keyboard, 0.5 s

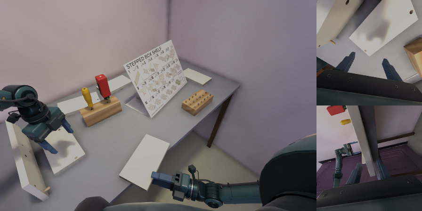R -13 569 227, -97 0 26, 0 100 0, 44. L -358 463 322, 14 99 -1, 21 -2 98, 80. Base. Head -22 42. Camera 579, 0 67 74, 100 0 0

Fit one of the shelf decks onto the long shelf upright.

R> a28 f1 w8
